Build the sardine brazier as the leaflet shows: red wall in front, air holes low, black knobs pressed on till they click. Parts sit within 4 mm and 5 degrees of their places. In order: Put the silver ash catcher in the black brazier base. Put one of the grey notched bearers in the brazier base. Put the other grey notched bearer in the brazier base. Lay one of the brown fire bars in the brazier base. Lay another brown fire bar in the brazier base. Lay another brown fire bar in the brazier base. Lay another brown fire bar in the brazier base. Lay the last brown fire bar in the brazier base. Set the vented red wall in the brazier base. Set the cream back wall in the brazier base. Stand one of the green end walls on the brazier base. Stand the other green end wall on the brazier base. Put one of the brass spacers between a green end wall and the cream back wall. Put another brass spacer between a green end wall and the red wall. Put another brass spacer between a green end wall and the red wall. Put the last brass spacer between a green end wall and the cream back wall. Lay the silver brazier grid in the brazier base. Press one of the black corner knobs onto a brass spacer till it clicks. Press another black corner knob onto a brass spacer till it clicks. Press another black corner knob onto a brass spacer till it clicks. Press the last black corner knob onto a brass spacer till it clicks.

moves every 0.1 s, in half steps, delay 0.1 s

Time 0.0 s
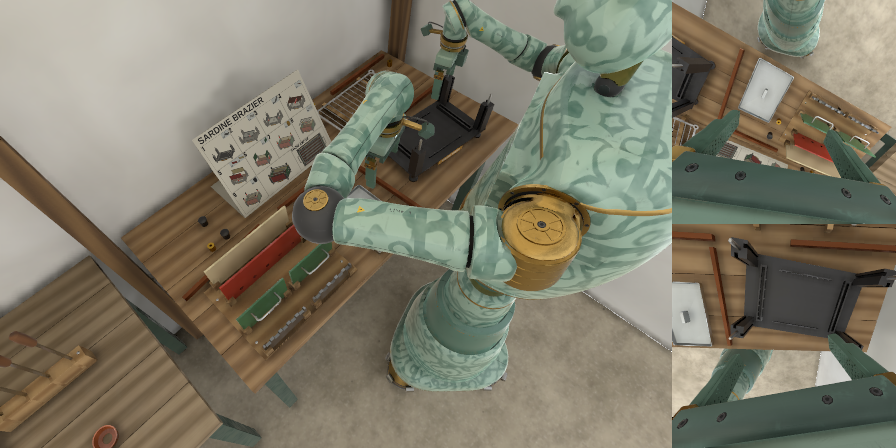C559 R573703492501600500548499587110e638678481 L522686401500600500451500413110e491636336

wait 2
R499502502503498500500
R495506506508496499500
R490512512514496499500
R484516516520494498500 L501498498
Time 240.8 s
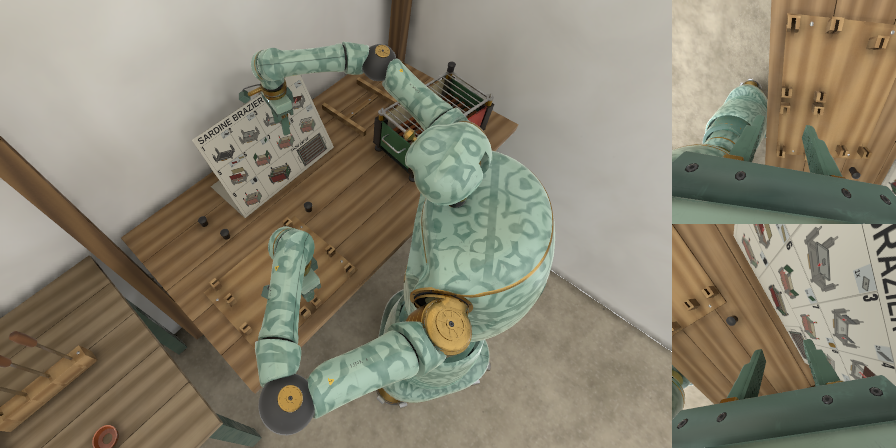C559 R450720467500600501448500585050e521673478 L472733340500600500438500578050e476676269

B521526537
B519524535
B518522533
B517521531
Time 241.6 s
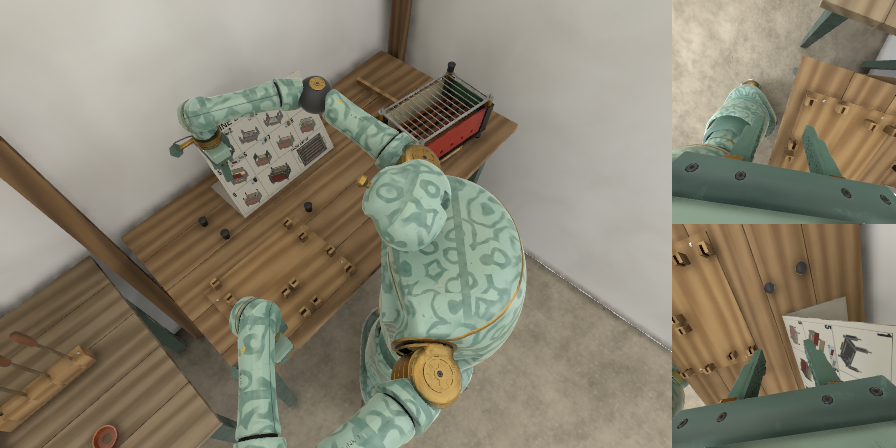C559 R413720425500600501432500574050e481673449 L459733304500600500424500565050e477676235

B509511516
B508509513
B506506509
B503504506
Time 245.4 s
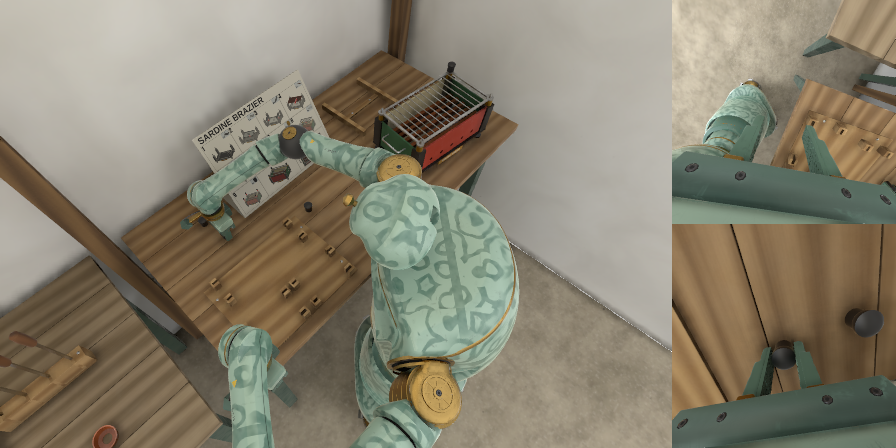C559 R403777410500600500428500569026e467702438 L457733293500600500420500560050e478676225

R501494498 L499500494
R501468498 L490502474
R501436498 L479504447500498500500
R503402503 L468506416
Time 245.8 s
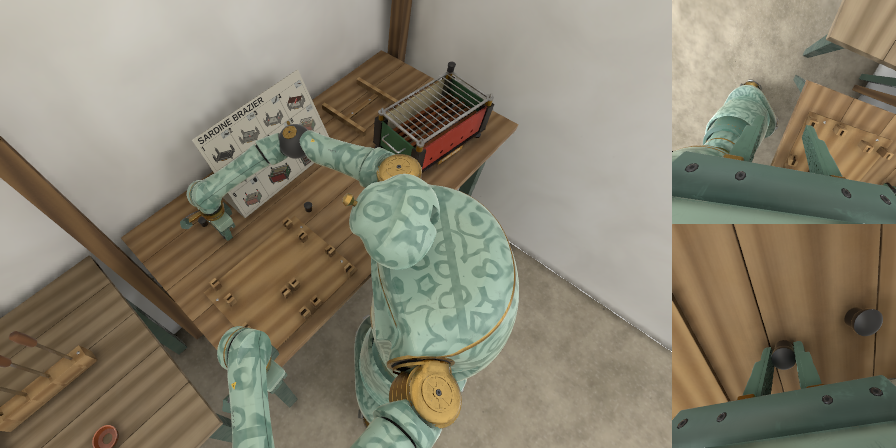C559 R403775410500600500428500569026e467701439 L456733291500600500420500560050e480677224

R506380502 L460508397500496500500
R507368504e511428512 L456510386500496500500
R509368508 L455510382499496502500
R517370514 L456510381499496502500
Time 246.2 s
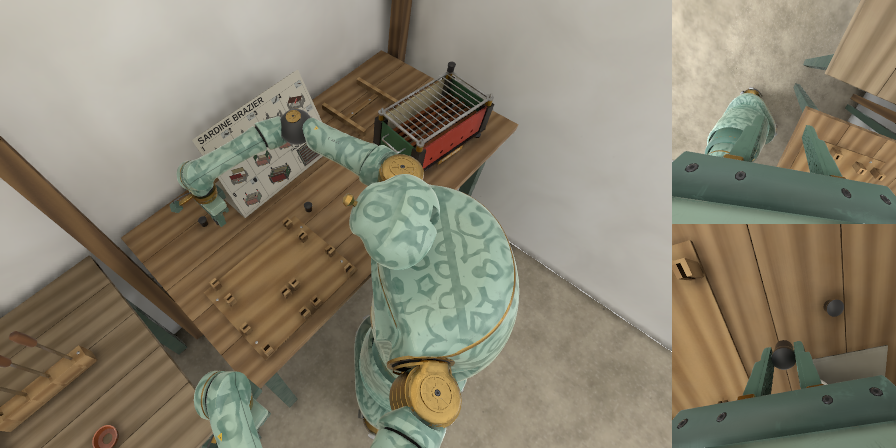C559 R404749411499600500428500569026e470685443 L447735268500600501419500558050e493683211

R526378519 L459510380499496502500
R531402523 L464512380499496502500
R529430521 L468512378499496502500
R517462514 L475512376
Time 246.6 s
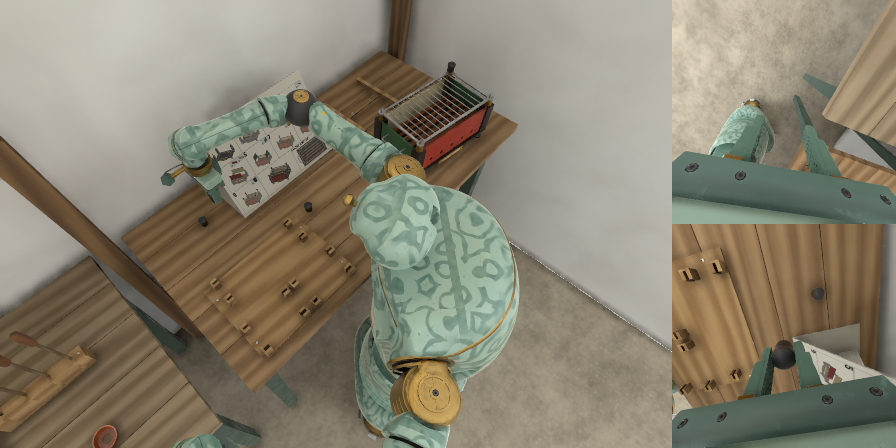C559 R408728414499600500428500569026e474677446 L440737247500600501417500556050e499687207

R506486505 L482510374499496502500
L491510373
L498510374499496502500
L505510374499496502500
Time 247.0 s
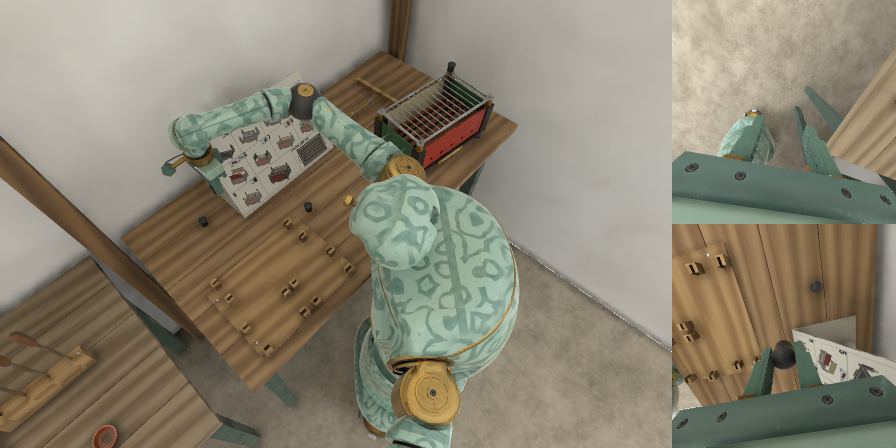C559 R410723416500600500428500569026e475675447 L437740221500600501416500554050e506690204

L511510374499496502500
L515510375497496500500
L519510376497496500500
L519510376499496502500e500498500
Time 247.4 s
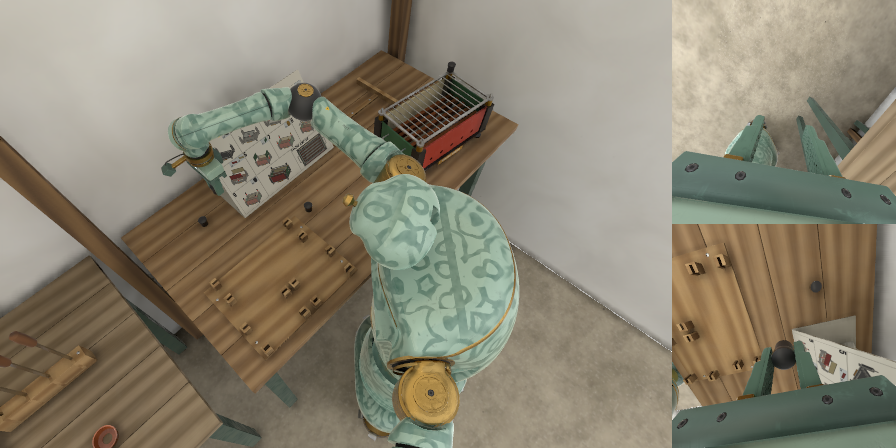C559 R410723416500600500428500569026e475675447 L440742195500600501414500551050e510692202

L519510383499496502500
L515506401
L510504428497498500500
L505502460
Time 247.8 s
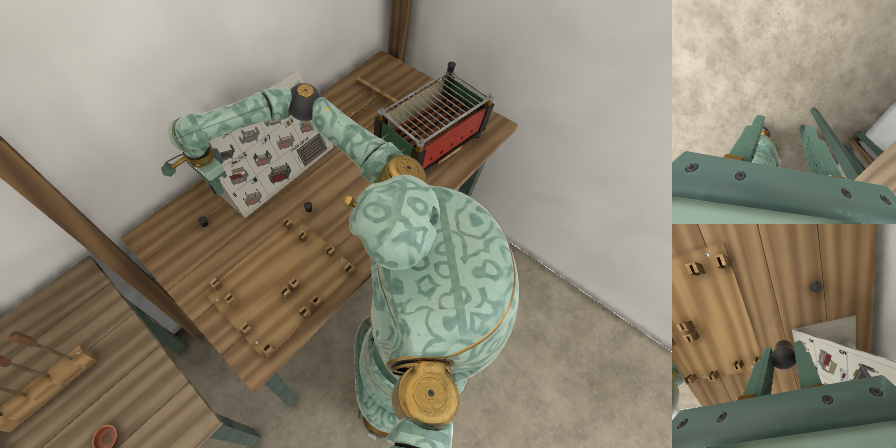C559 R410723416500600500428500569026e475675447 L445745170500600501413500549050e507692203

hold
hold
hold
hold
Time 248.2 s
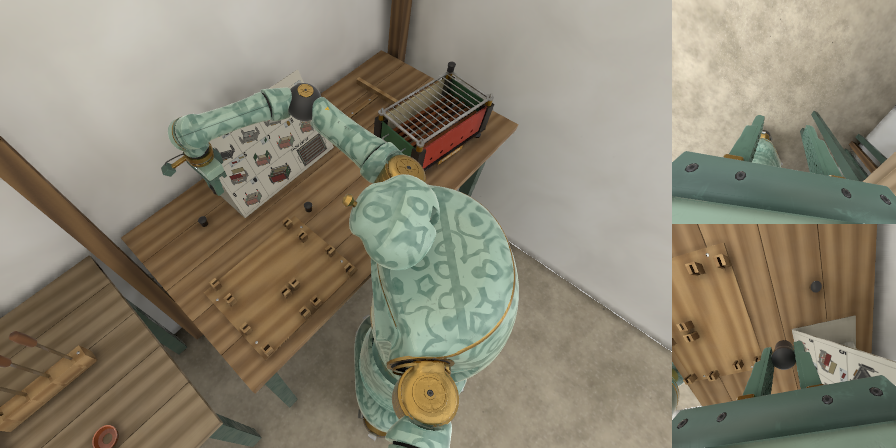C559 R410723416500600500428500569026e475675447 L445745166500600500413500549050e506692204

B500499493
B499497482
B497495468
B496494456
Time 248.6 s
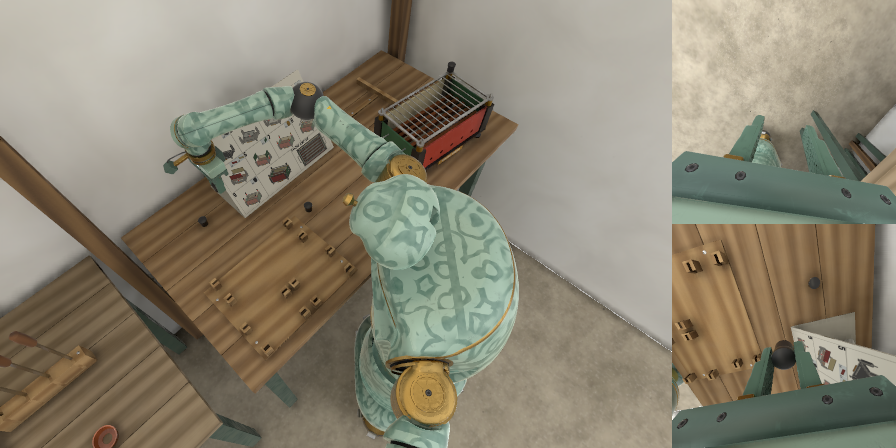C559 R412723419500600500429500571026e478675449 L441745169500600500414500551050e503692205

B495492444
B495491436
B494490429
B494490423
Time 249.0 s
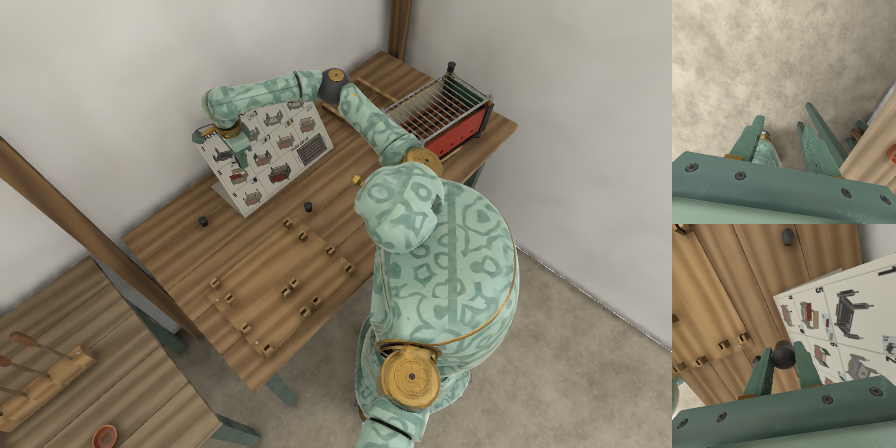C559 R428723443500600500441500581026e497675463 L419745191500600500422500563050e486692218

B493489420
B493489420
B494489422
B494490427
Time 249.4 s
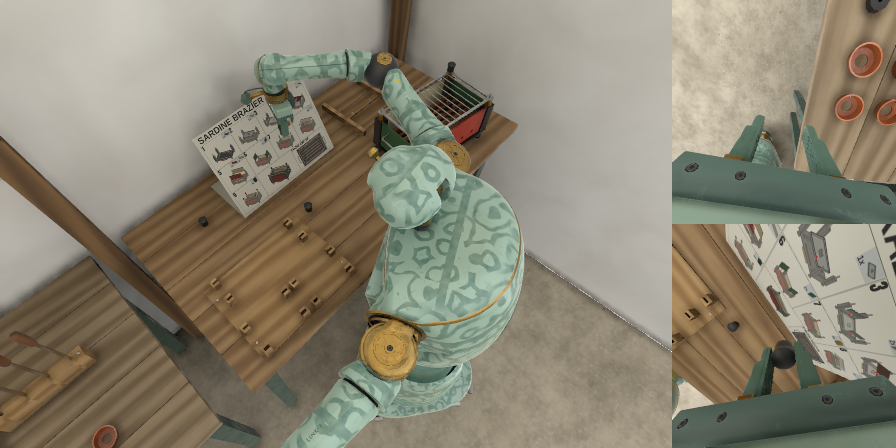C559 R458723474500600500460500592026e530675477 L393745230500600500439500579050e464692241

B495490434
B495491442
B496493452
B497495465
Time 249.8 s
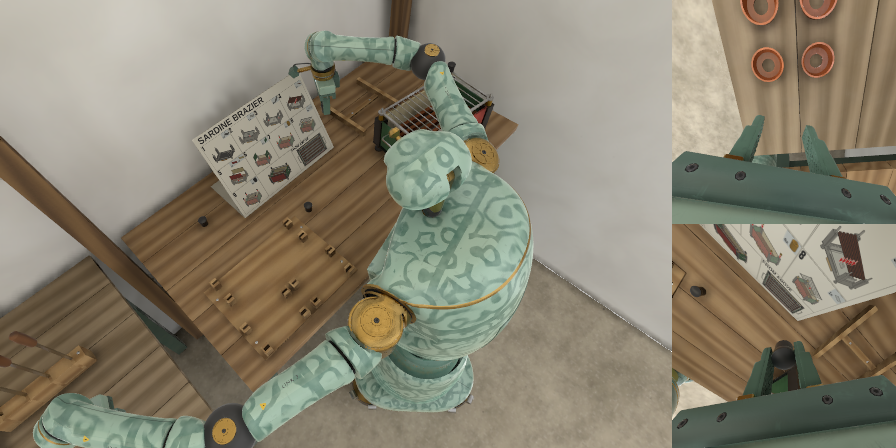C559 R492723496500600500481500598026e565675484 L377745272500600499457500590050e447692269

B499497478
B500499490
B500499491
B500497482
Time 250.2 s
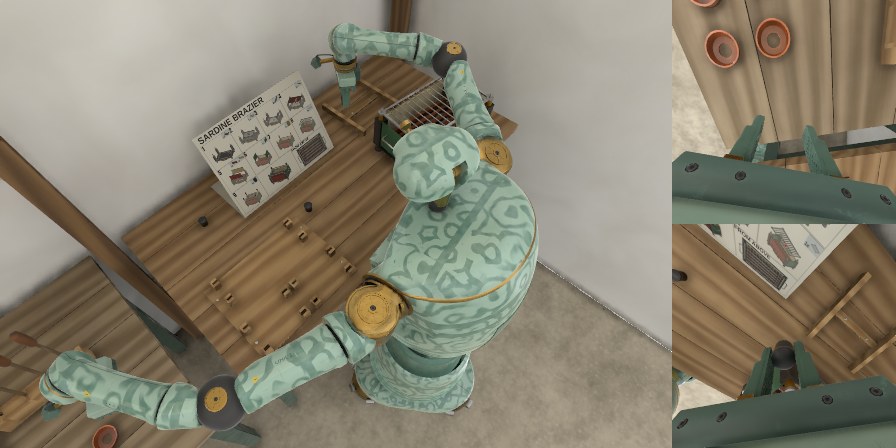C559 R501723500500600500486500599026e572675484 L374745283500600499462500592050e445692274

B501494467
B501492454
B501491443
B501489434
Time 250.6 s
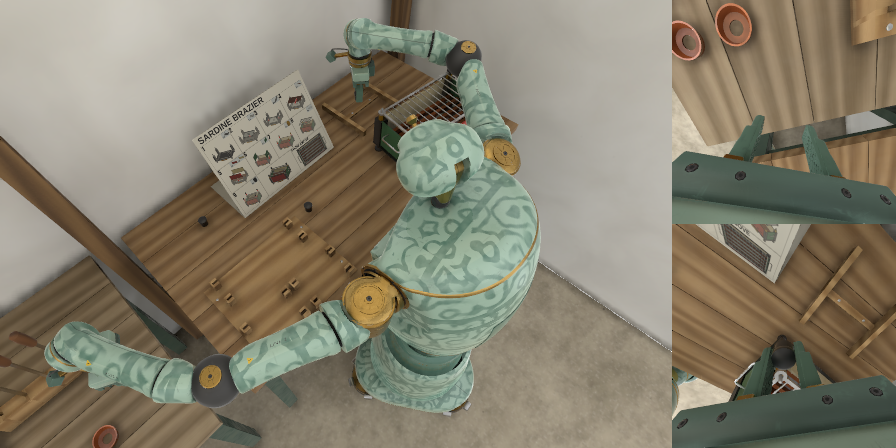C559 R515723507500600500495500600026e584675485 L370745301500600500470500595050e440692287

B502488428
B502487423
B501487421
B501487421
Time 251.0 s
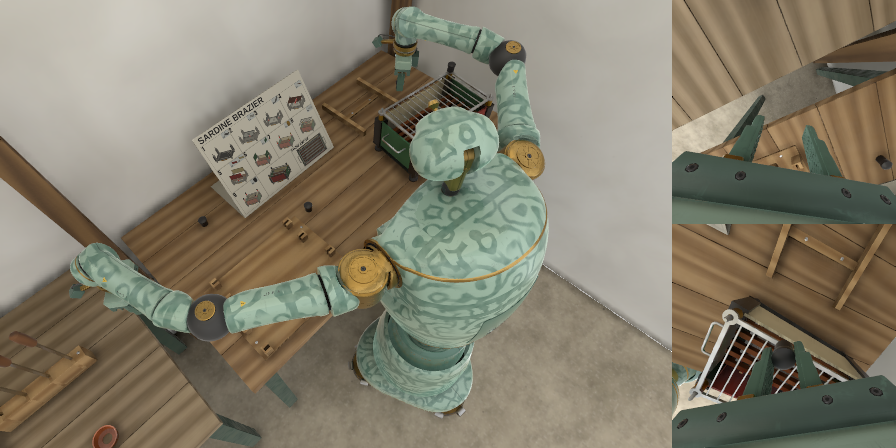C559 R551723518500600500515500599026e614675483 L367745347500600500490500599050e433692318

B501488424
B502489429
B502490437
B501491447
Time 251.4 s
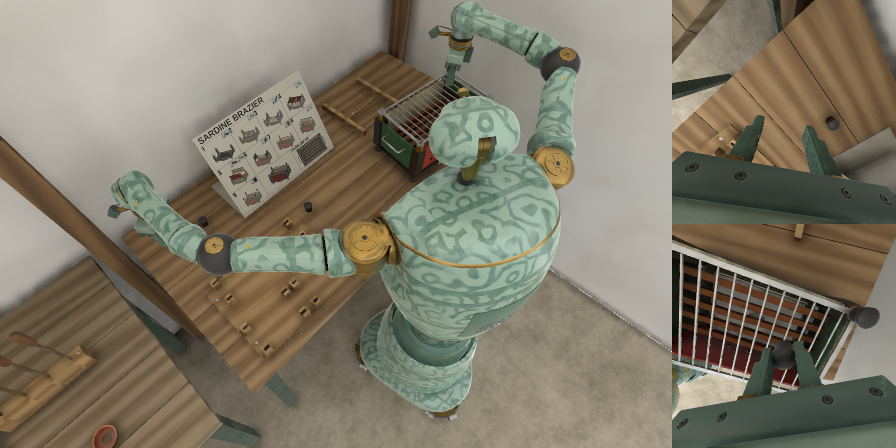C559 R596723522500600500539500592026e651675471 L376745400500600500514500599050e433692359

B501493459
B501495471
B500497485
hold
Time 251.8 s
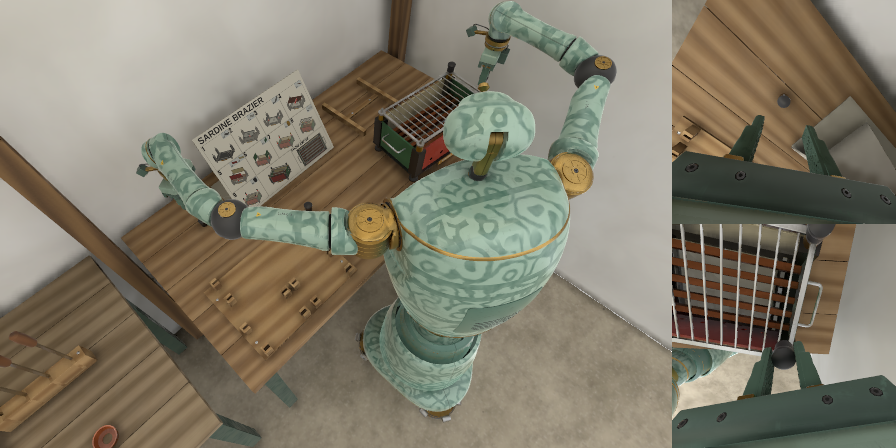C559 R615723520500600500548500588026e662675465 L384745421500600500524500597050e435692372

hold
hold
hold
hold
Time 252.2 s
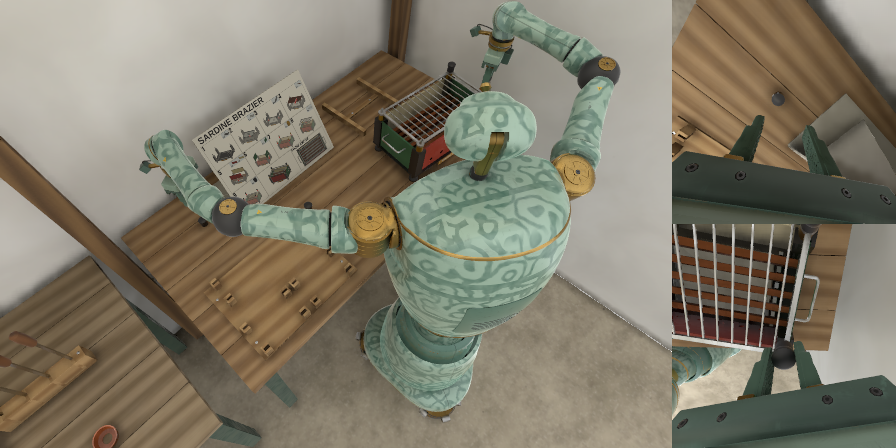C559 R616723519500600500549500587026e663675465 L384745423500600500525500597050e436692373

hold
R503500497
R512504489500492500500
R522510479500486500500
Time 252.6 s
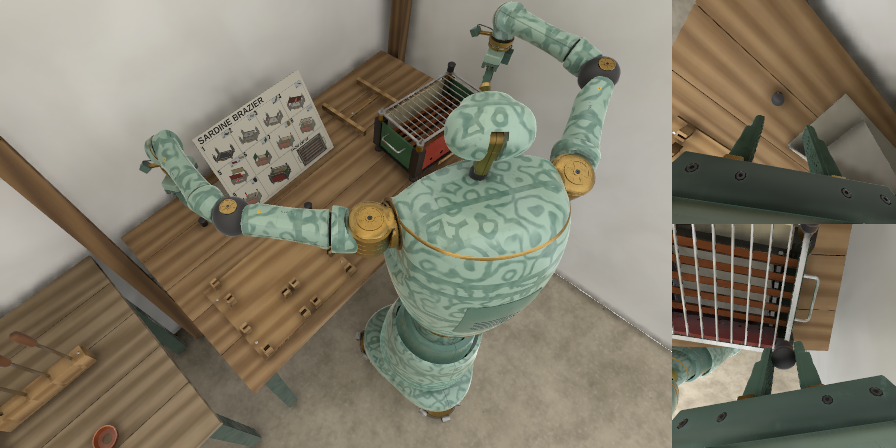C559 R617724519500600500547500588026e664676464 L384745423500600500525500597050e436692373

R529512475500484500500
R528510476500484500500
R517506486
R507502495500496500500
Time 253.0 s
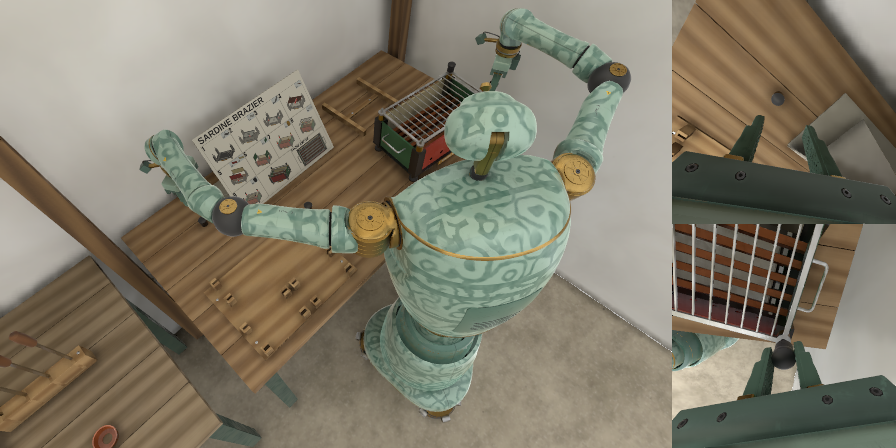C559 R622726515500600500538500593026e671678461 L384745423500600500525500597050e436692373

hold
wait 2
R500502497
R498508499
R498512499
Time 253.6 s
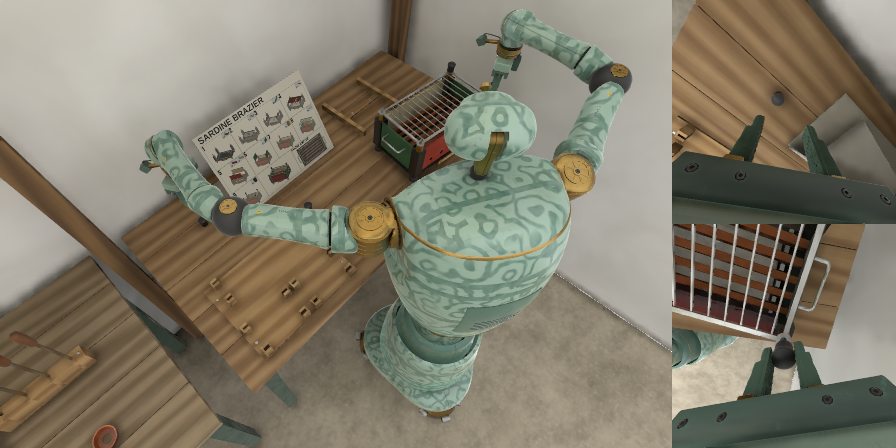C559 R622727514500600500537500593026e671678461 L384745423500600500525500597050e436692373

R498512499
R500510497
R501510498
R501510498
